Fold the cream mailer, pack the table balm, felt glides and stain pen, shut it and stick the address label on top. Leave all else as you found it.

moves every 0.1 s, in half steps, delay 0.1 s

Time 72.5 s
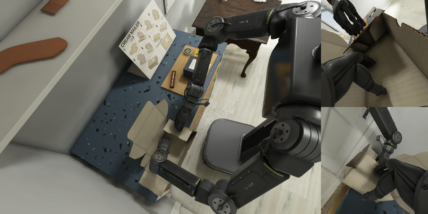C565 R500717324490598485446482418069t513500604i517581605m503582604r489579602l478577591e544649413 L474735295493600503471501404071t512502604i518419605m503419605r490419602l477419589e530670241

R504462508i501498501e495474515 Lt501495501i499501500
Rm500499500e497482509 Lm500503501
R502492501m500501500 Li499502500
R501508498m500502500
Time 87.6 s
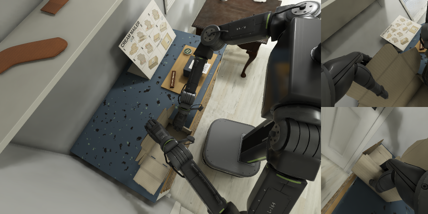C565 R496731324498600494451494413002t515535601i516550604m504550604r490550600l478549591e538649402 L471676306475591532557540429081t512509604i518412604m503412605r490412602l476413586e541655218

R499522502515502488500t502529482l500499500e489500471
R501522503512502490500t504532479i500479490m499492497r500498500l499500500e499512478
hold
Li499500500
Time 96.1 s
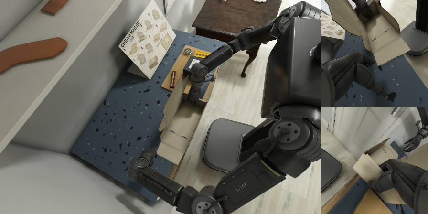C565 R519731364501600503467503406008t516532603i518553605m503551604r490550602l477548592e587676422 L457721278495598480476479405078t512507604i518417606m503414605r490414602l476414587e516653237

R505474498500516500500t499489501i500508500m500509501r500509500l500509500
R508458496500524500500t498493501i500503500m500503501r500504500l500507500
R508432494500526500500t498490501i500506500m500507501r500508500l499510500
R506410494500524500500t498496500i500501500m500502500r500503500l500506500
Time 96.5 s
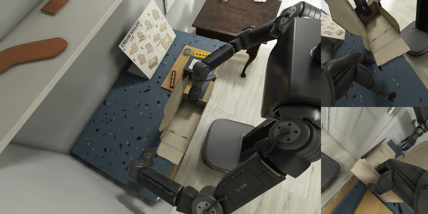C565 R520725363501600503458503409022t514523604i518558605m503557605r490556602l477557592e590676423 L457721278495598480476479405078t512507604i518417606m503414605r490414602l476414587e516653237

R498414487501528503500t499492500i500507500m500508500r500508500l500509500
R487432478501532504500t499498500i500501500m500502500r500502500l500502500
R478458467501540504500t499493500i500506500m500506500r500506500l500506500
R471476462502546505500t499497500i500502500m500502500r500502500l500502500
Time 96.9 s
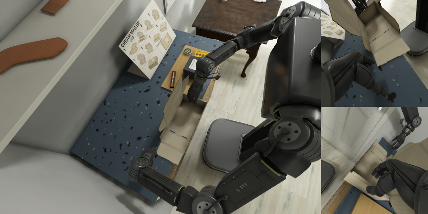C565 R519714361501600503446503416032t513518604i518563605m503563605r490562602l477563592e590675424 L457721278495598480476479405078t512507604i518417606m503414605r490414602l476414587e516653237

R471486458502550505500t500492500i500507500m500508500r500507500l500508500
R469490457502552507500t500498500i500502500m500502500r500502500l500504500
R471494458502552507500t500493500i500506500m500507500r500507500l500506500
R471498458502550507500t500498500i500502500m500502500r500502500l500502500
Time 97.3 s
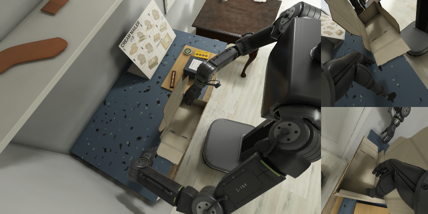C565 R514712355499600504426502433043t513512604i518568605m503568605r490567602l477570592e588680417 L457721278495598480476479405078t512507604i518417606m503414605r490414602l476414587e516653237

R475514463502542507500t500493500i500507500m500507500r500507500l501503500
R479534469502534507500t500498500i500502500m500502500r500502500l500501500
R486562480502524505500t500493500i500507500m500506500r500507500l500505498
R494584487t500498500i500502500m500501500r500502500l500502499
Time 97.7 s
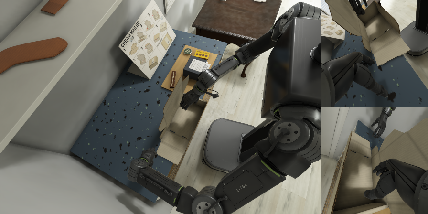C565 R510715349497600505413500451054t513507604i518573606m503574605r490573602l477574592e588685406 L457721278495598480476480405078t512507604i518417606m503414605r490414602l476414587e516653237

R499594496t500493500i500507500m500507500r500507500l500506498
R503594499t500494500m500505500l500505498
R504582501r500505500
R504568501
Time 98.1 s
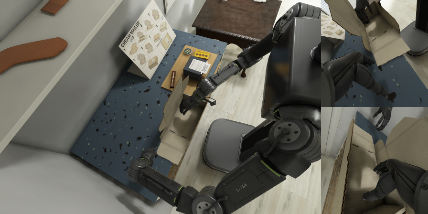C565 R509730348497600506411500455068t512499604i518580606m503580605r490580602l477579590e591688401 L457721278495598480476479405078t512507604i518417606m503414605r490414602l476414587e516653237

R504552501
R504538499l499503499
hold
R504520501
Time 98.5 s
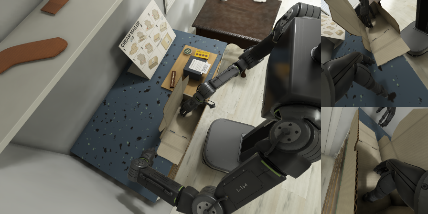C565 R509735348496600506411499455069t512498604i517580606m503580605r490581602l477580590e592688400 L457720278495598480476479405078t512507604i518417606m503414605r490414602l476414587e516652237

R503520503501500498500
R503520503
Rm501501500
Rt502500500
Rt502500501i502502500 Li500498499
Rt502501501 Lt512495501i500492497m500498500
Ri502502499 Lt536473498i502481492m500487498r499494499l499499500
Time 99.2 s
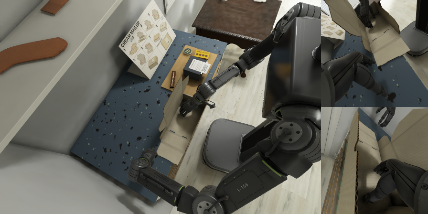C565 R509735348496600506411499455070t512498604i517579606m504580605r490581602l477581589e591688400 L457721278495598480476479405078t513507604i518418606m503414605r490414602l476414587e515653237

Rt502501500 Lt549448485i503471484m500476494r498485495l497495497
Rt503501500 Lt536430468i504470480m500467487r497471485l494490493
Ri502503500 Lt501429460i504477480m500471484r497474484l492485487
Li502488488m500484489r498486490
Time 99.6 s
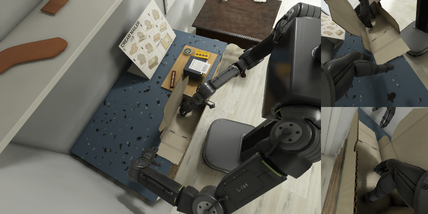C565 R508735348496600506411499455070t512497604i517579605m504580605r490581602l477581589e591688400 L457721278495598480476480405050t566449585i521388591m503384597r487392594l472408583e515653237

Rt503502501 Lm500492493r498492492
Ri502503500m499500501 Li500498497m500496496r499495495l498496496
L499500502t495497499l499499498
L486508514497506501500
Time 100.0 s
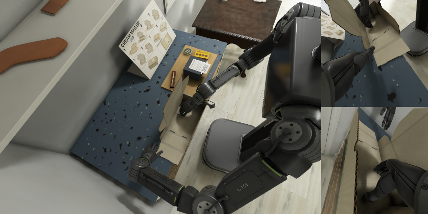C565 R508735348496600506411499455070t512498605i517580605m504581605r490581602l477581589e591688400 L457721278495598480476479405024t549414563i522382585m503372586r485379583l468399575e515653237

Ri502503500 L468520529493514502500l499499498e464498553
L448534556488526504500l499497497e443502599
Rt504503500 L439544580483532507500e434504638
Rt503502501 L470540595483528507500t501500500e455510613
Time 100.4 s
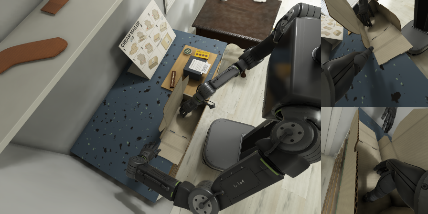C565 R508735348496600506411499455071t511497605i519582605m503580605r490581602l477581589e591688400 L453723281493597478470477407023t546412562i522382585m503371586r485378582l467398573e511653244

Rt502508501i499495500m500498500 L516532597485518505500l500500499
Rt501515501i498491501m500496500 L569520563489498507500l500499499
Rt501520501i498489501m500495500 L609514522492480506500t499500500l500500499
Rt501518501i499490502m500496501 L628506493494466504500l500501500
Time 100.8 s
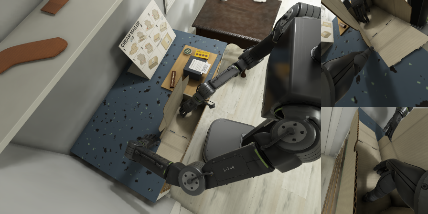C565 R508735348496600506411499455071t512497604i519582605m503580605r490581602l477581589e591688400 L454729295488595471462468413024t547413562i522382585m503371586r485378582l466396571e509656252

Rt502515501i499492501m500497501 L633504486497458501500l500501501
Rt502511501i500493501m500499501 L625502494498452499500i501497496
Rt502509501i500494501 L617500506499450497500
Rt502508501i500495501 L606500519501448498500i503497495
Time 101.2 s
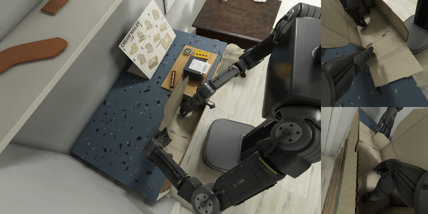C565 R509735348496600506411499455069t511498605i518582605m503579605r490581602l477581589e591688400 L471730293491594467480465408024t546413562i520382585m503371586r485378582l466397571e517656239

Rt502506501i500496501m500500501 L595500530501448498500i504497495
Rt502505501i500497501 L582502544501446498500i504497494
Rt502504500i500497500m500501500 L571502557501446498500i503497494
Rt502505501 L557504572501446498500i502497494m501499499
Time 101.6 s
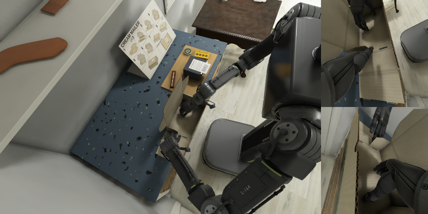C565 R509735348496600506411499455070t511498604i518581606m503579605r490581602l477581589e591688400 L488730297503594465510465407024t546413562i523381583m503371586r485378582l466397572e524657232

Rt502507501i500496500m501500500 L543506581503448499500i499499498
Rt502506501 L525506566503460499500
Rt502505501i500497501m500501501 L517500540i498500500m501499498
Rt502504501 L529482496500494500500m501499498
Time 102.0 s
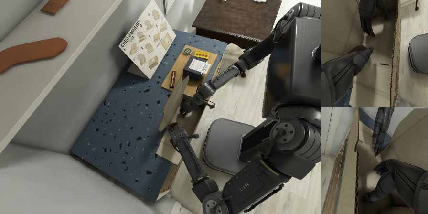C565 R509735348496600506411499455070t511498604i518582605m503579605r490581602l477581589e591688400 L495731308512594468533466412024t546413562i523381584m503371586r485378582l466397572e525663236

L548460456500504500500i500499499m501498497
Rt501503500i500498500 L557438423500510500500m501499498
L553426404500514500500
L540422393500518500500i500499499
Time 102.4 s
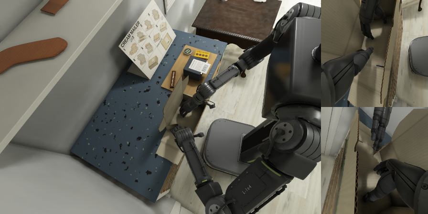C565 R509735348496600506411499455070t511498604i518581605m503579605r490581602l477581589e591688400 L500726304511594468533466412024t546413562i522381584m504371585r485378582l466397572e527658230

Rt502502501 L532424388501520498500i500499499m499500501
L537442384501520498500
L546464385503518499500i500499499
L551502395503518499500i500499499
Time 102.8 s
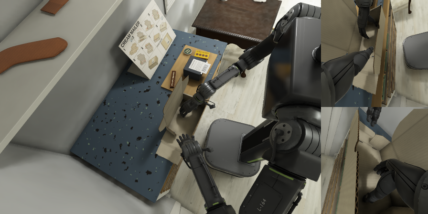C565 R509735348496600506411499455070t511497604i518581605m503578605r490581602l477581589e591688400 L506715287508594468525467409025t546413562i522380582m504371585r485378582l466397572e533641215

L544536412503516499500
L523568442503516499500
L494588475500518500500
L457580508498524499500
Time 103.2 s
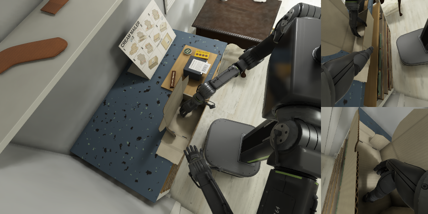C565 R509735348496600506411499455070t511497604i518581605m503579605r490581602l477581589e591688400 L513720271505595469515469406025t546413562i522379581m504371586r485378582l466397572e538630209

L426558535496530501500
L413532552496538501500
L415514559496544501500
L428504559494548500500
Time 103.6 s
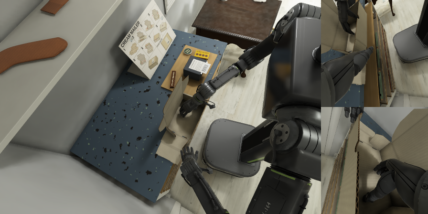C565 R509735348496600506411499455070t511497604i518581605m503578605r490581602l477581589e591688400 L503729275500594467500467406025t546413562i522379581m504371586r486379583l466397572e533643216

L440498559493550502500r499499499
L452494562493550502500
L461492562495550502500m499500500
L465490573497550503500e452528562
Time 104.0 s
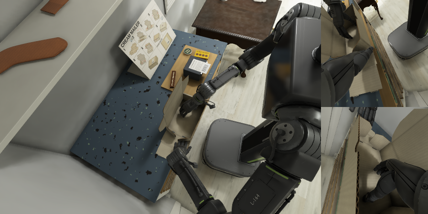C565 R509735348496600506411499455070t511497604i518581605m503578605r490581602l477581589e591688400 L494729283492594465478465409025t546413562i522379581m504372587r485378582l466397572e528650223

L473488582497550503500m499499498e450526567
L493488591497550501500m499497496e455524567
L516486593499548502500i500502501m499498497
L523488572500536500500i500501501m500499499
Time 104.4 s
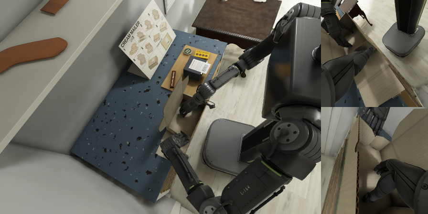C565 R508735348496600506411499455070t511497604i518581605m503578605r490581602l477581589e591688400 L489728294482593467455463419024t546413562i523381583m503372586r485378582l467397572e520654233

L517490540
L500482500503500499500t500499499i500497497
L484472469506484496500t500499498
L475464438511472493500t501499498
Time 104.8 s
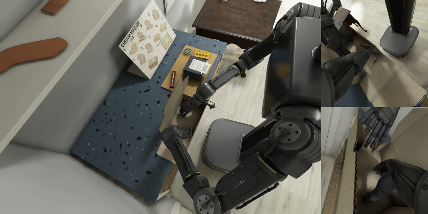C565 R509735348496600506411499455070t511497604i518581605m504578605r490581602l477581589e591688400 L491726302478593470444463426024t544412563i522380583m503371585r485378582l467397572e518655236

L476462419519462490500t503500499l498500500
L488470402521456488500
L500478394519454490500
L517492387513450494500
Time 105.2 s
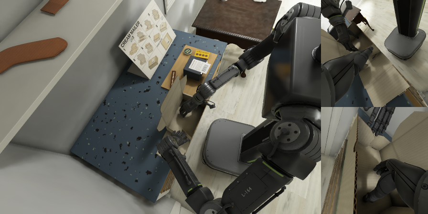C565 R509735348496600506411499455070t511497604i518581605m503578605r490581602l477581589e591688400 L488720290488596476458473414025t547412562i522379581m503371585r485378582l466396571e524647225

L532504386507448498500
L543514386503446499500
L549518388500446500500
L544516401500454500500
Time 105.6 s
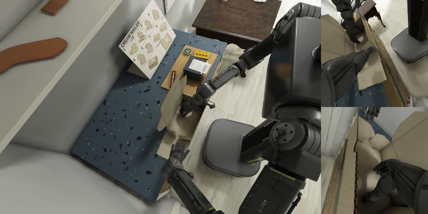C565 R509735348496600506411499455070t511497604i518581605m503578605r490581602l477581589e591688400 L493721272496597478483478404025t547412562i522379581m503371585r485378582l466396571e534636213

L537514420500462500500
L523508447498476499500
L512504472498486499500
hold
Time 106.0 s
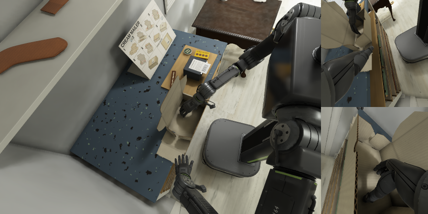C565 R509735348496600506411499455070t511497604i518581605m503578605r490581602l477581589e591688400 L498723261500598478501478402025t547413562i522379581m503371585r485378582l466396571e538628209

L501500498
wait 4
L499500504
hold
L497502503
hold
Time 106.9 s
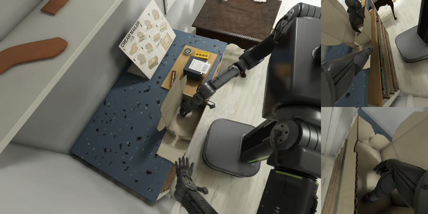C565 R509735348496600506411499455070t511497604i518581605m503578605r490581602l477581589e591688400 L499723259500597477503477403025t547413562i522379581m503371585r485378582l466396571e538627209

L499500504
hold
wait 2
L499500502
Le507508498
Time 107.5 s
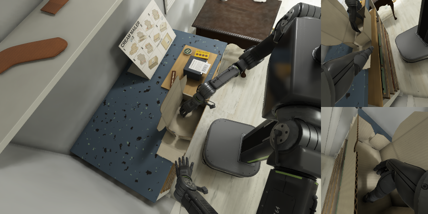C565 R509735348496600506411499455070t511497604i518581605m503578605r490581602l477581589e591688400 L499723259500597477503477403025t547413562i522379581m503371585r485378582l466396571e538628209

Le511514498
Le518520496
Le523526495
Le529534496
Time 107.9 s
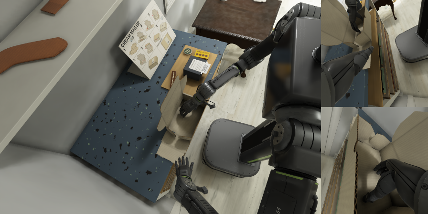C565 R509735348496600506411499455070t511497604i518581605m503578605r490581602l477581589e591688400 L499723259501597477503477403025t547413562i522379581m503371585r485378582l466396571e539629208

L499500502500500500500e535544498
Le545554499
L499500502500500500500e556570503
Le566586511
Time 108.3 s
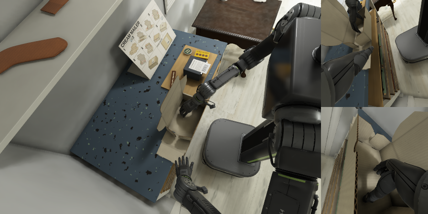C565 R509735348496600506411499455070t511497604i518581605m503578605r490581602l477581589e591688400 L499723260501597478503478403025t547413562i522379581m503371585r485378582l466396571e546638208

Le575602523
Le578614537
Le577620553
L500500500e561602554
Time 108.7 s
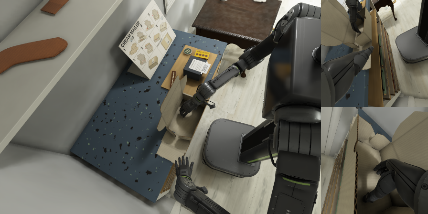C565 R509735348496600506411499455070t511497604i518581605m503578605r490581602l477581589e591688400 L499723260500598478503478402025t547412562i522379581m503371585r485378582l466396571e555650210

Le538568541
hold
hold
hold
